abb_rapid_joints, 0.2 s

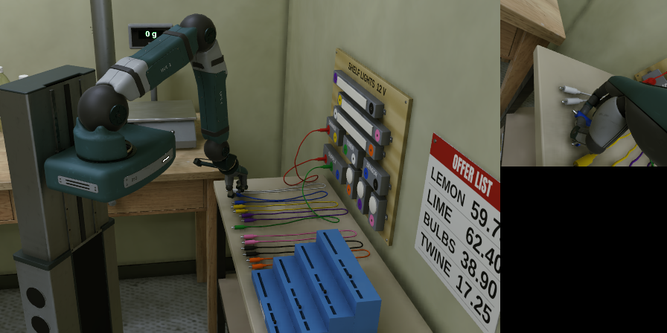R joints -75 61 113 -31 -6, 176 489 11, 7 -1 -100, 17 99 0, 0, tips 19 34 106, 19 54 109, 7 44 64. Torso joints 810. Base. Camera 879 -1002 854, -37 83 -41, 91 41 2
MoveAbsJ [-75.4,60.6,113.4,-31.4,-6.4], vmax, fine, tool0;
g_MoveTo 0.2;
Set_thumb [19.0,33.6,106.4];
Set_index [18.7,53.7,108.8];
Set_middle [6.7,43.9,64.0];
Set_torso [810.4];
Set_base [0.0,0.0,0.0];

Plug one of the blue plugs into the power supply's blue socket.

MoveAbsJ [-76.1,58.7,113.3,-31.0,1.5], vmax, fine, tool0;
g_MoveTo 0.0;
Set_thumb [17.8,37.7,103.3];
Set_index [21.7,41.8,101.8];
Set_middle [6.7,44.9,62.9];
